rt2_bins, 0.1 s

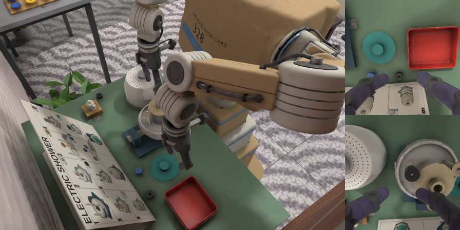R 286 -58 196, 0 -1 -100, 8 100 -1, 33, tips 0 -25 146, 0 25 147. L 370 202 186, 0 0 -100, 0 100 0, 34, tips 0 26 146, 0 -25 146. Base. Camera 565 477 831, -33 -50 -80, -83 56 0

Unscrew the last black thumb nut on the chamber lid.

0 126 132 126 128 128 128 189 128 128 128 128 128 128 128 128 128 128 128 128 185 128 128 128 128 128 128 128 128 128
